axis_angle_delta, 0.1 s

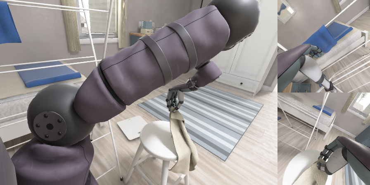R 146 -701 635, 1 22 -98, 100 0 1, 3, tips 17 25 140, 22 43 141, 4 43 141, -13 42 136, -27 45 121. L 535 -101 1007, 0 0 -100, -100 0 0, 114, tips 15 24 137, 21 -109 141, 4 -109 140, -13 -110 136, -28 -111 118. Camera -192 -141 1024, 65 -62 -44, -66 -75 6

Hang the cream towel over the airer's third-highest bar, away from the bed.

right position: 4.7 0.0 -3.2; rotation: -0.95 -0.30 -0.06 0.3; gripper: 0.0; thumb: 0.0 2.2 -0.6; index: -0.3 -1.0 -0.5; middle: 0.1 -0.6 -0.4; ring: 0.0 0.0 0.0; little: 0.0 0.1 -0.1
